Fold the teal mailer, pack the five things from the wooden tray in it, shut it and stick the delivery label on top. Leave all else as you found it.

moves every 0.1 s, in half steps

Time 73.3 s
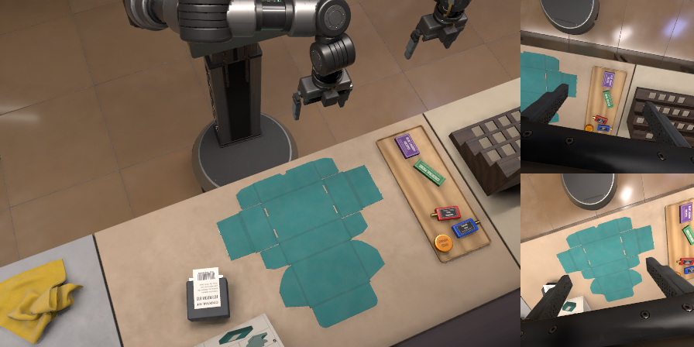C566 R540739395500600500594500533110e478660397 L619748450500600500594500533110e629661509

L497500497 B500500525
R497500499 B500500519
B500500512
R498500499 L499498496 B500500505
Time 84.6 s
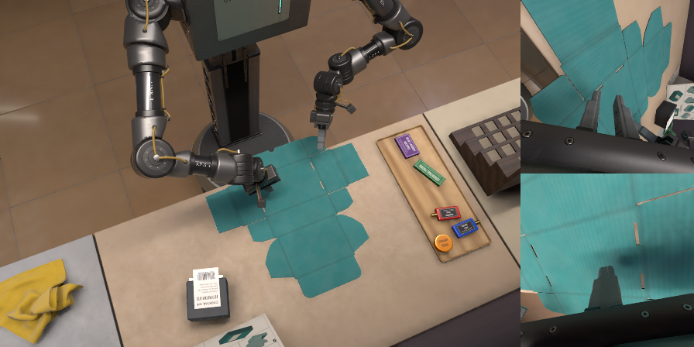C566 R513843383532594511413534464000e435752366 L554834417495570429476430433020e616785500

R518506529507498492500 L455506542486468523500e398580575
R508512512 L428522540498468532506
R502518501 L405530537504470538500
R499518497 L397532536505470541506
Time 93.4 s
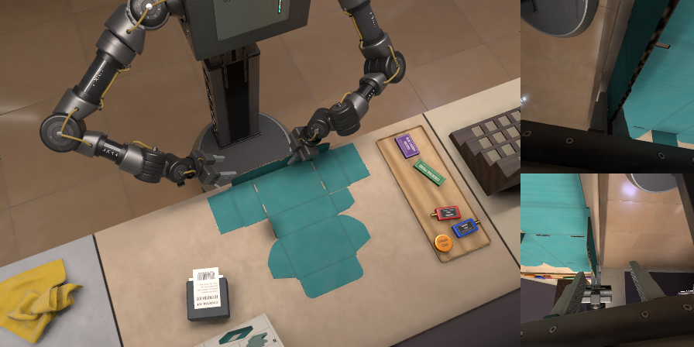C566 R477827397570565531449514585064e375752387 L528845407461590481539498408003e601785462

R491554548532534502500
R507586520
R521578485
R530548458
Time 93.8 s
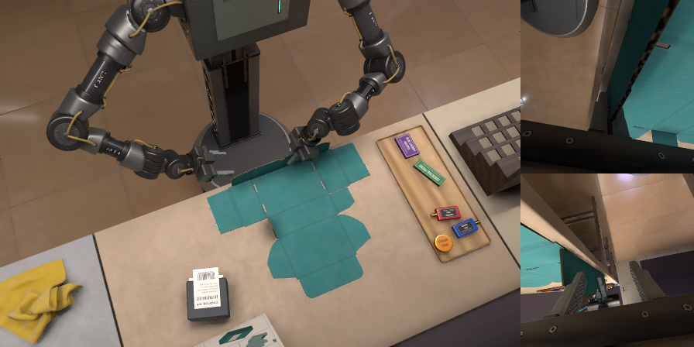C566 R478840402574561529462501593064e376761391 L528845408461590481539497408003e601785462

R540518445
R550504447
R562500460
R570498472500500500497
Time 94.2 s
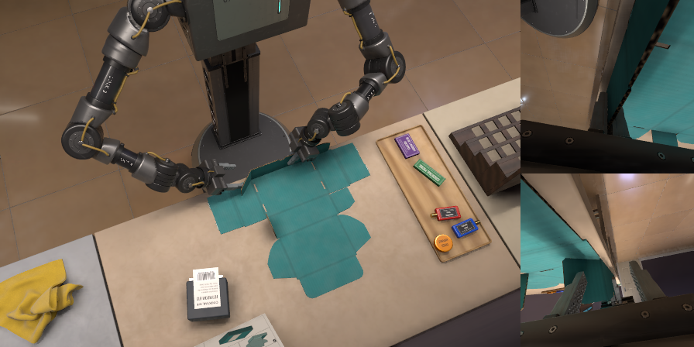C566 R487842392574561529462501593064e386764386 L528845408461590481539498408003e601785462

R572498493
R573498506498500499462e553518483
R567500525
R557500536500500500465
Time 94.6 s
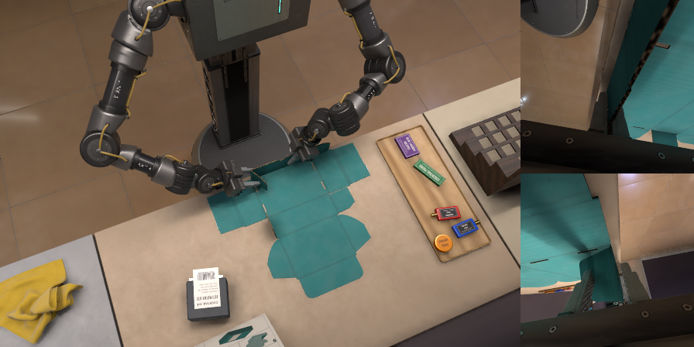C566 R501842393573561529462502592034e396768383 L528845408461590481538498408003e601785462

R535500531
R517500518500500500480
R503500508
R503500508500500500505
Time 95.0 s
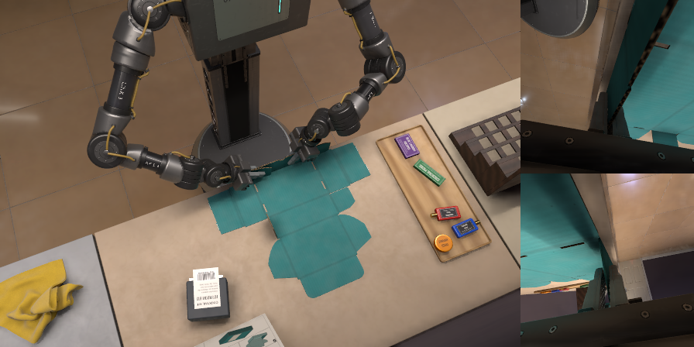C566 R505842397574561528463502593008e399771384 L529845408461590482539498408003e601785462

R506498507499498502500
R508498506500498506514
R514500502495498513500
R524504505492500520500
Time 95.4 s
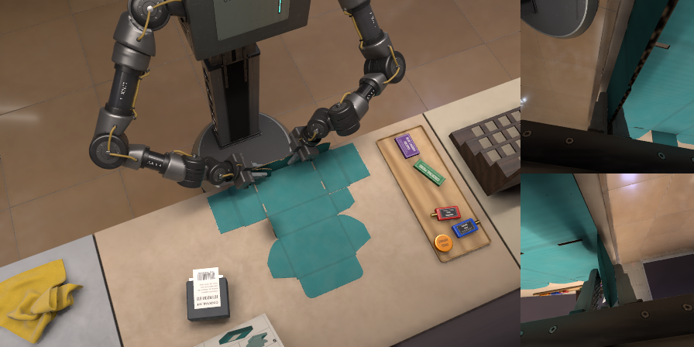C566 R507842398571565528462502593022e401771383 L528845408461590481538498408003e601785462

R540508514489500532500
R553512519484500543500
R559514524482500549500
R554512522481500546489
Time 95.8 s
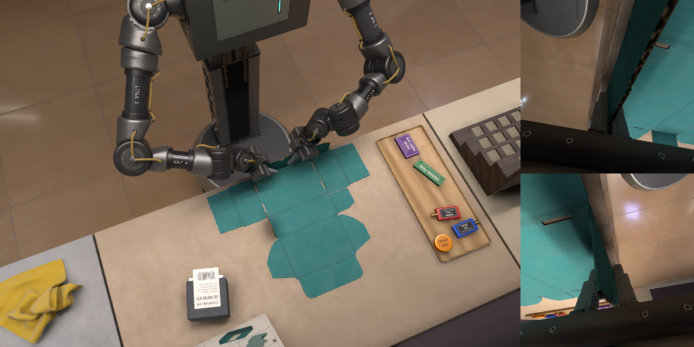C566 R516844402552583520462501592022e421770377 L528845408461590482538498408003e600785462

R533506516487500531500
R511502509494500515478
R496502505
R494500504
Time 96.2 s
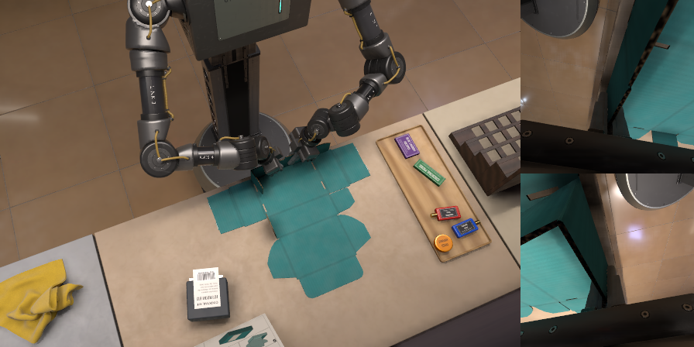C566 R520845404540590515462502592003e434769375 L528845408461590482538498408003e600785461

R497500503500500500500
hold
hold
hold
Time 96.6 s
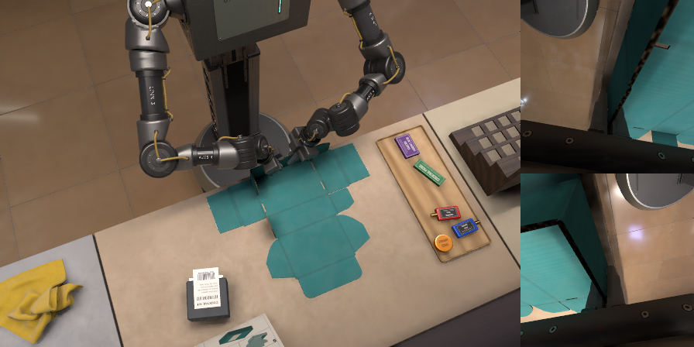C566 R520845404540590514462502592003e434769375 L528845408461590482538498407003e600785461

hold
L503504499500500500515
L503502499500500500510
hold
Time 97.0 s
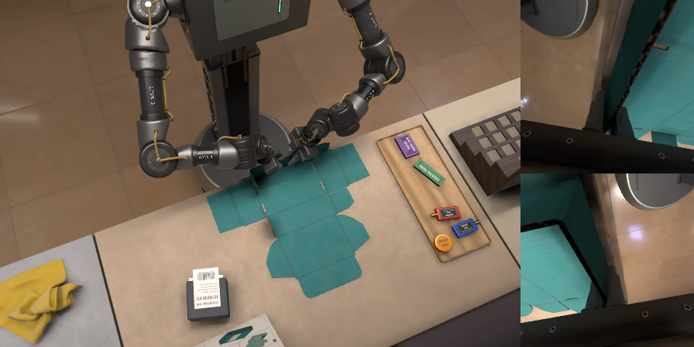C566 R520845404540590514462502592003e434769375 L528845408461590482538498407017e600785461

hold
hold
hold
L500500500500500500512
hold
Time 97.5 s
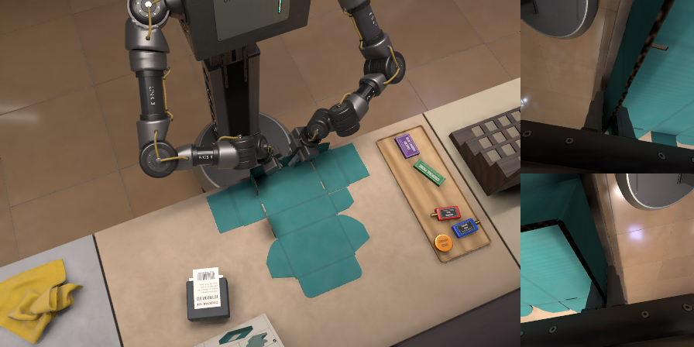C566 R520845404540590514462502592003e434769375 L529845408461590482538498407017e600785461

hold
hold
L502492501
L513468505e523476490
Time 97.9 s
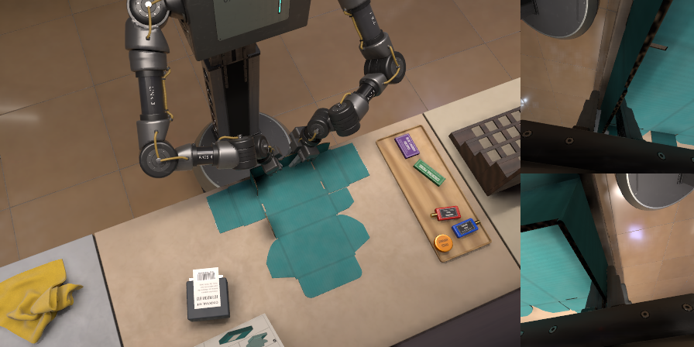C566 R520845404540590514462502592003e434769375 L529844408461590482538498407025e601785461

L526442511e547448480
L533428514e561428473
L538432524500500504516e568430493
L547456549495500517500e581462566
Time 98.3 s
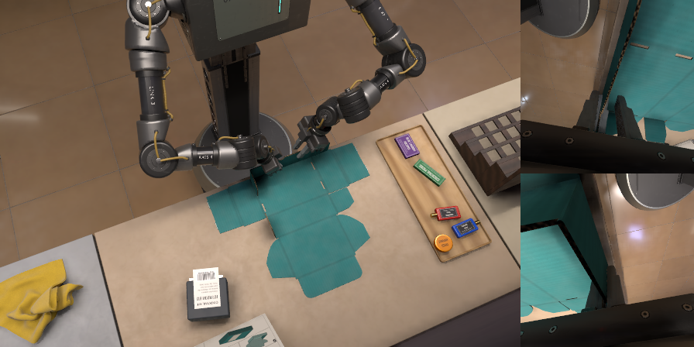C566 R520845404540590514462502592003e434769375 L535831411459589481538498408026e611773458

L557480573490500530531
L566494587487502536500
L566500587485502537517
L558514574485500537500
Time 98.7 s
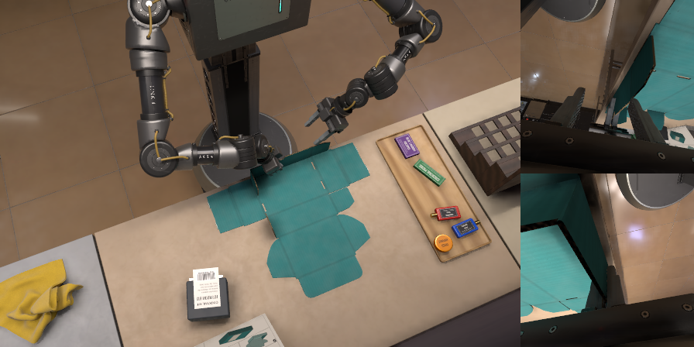C566 R520845405540590514462502592003e434769375 L548830428440576474538499407065e627770489

L548536552486500533500
L539560527486500529500
L530570500489500521500
L524550469
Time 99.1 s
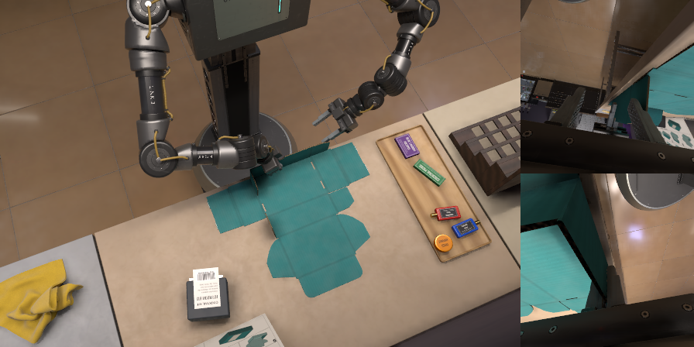C566 R520845405540590514462502592003e434769375 L555841432428562469538498407065e629771506

L515524443498500504500
L503506430
L490502429
L475498436
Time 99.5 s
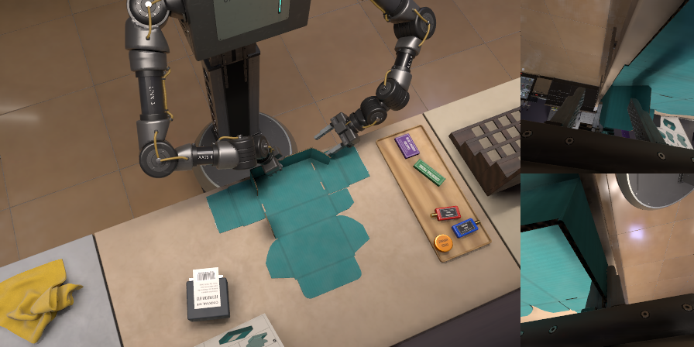C566 R520845404540590514463502593003e434769375 L555843419427561469538498407064e625774496

L461498443500498500496
L450498454
L441498465500500500461
L437500481
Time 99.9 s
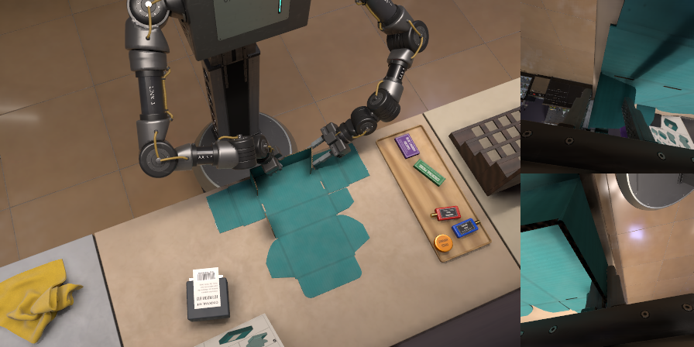C566 R520845405540590514462502592003e434769375 L545842410427561469538499408039e620779487

L440500493500500500466
L461500499
L480498501498500499482
L493500501
